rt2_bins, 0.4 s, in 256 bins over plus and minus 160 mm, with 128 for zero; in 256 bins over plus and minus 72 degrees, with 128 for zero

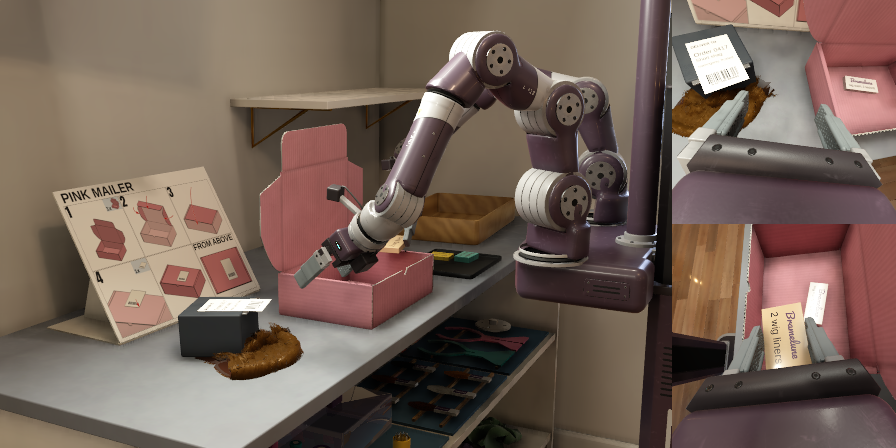R 439 52 923, -11 68 -72, 99 15 -1, 57. L 404 404 929, 74 -19 -64, -25 -97 0, 94. Base. Camera -325 1664 1303, 48 -86 -19, -87 -49 0

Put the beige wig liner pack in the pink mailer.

0 122 182 84 128 128 129 128 128 128 128 128 128 128 0 128 128 128
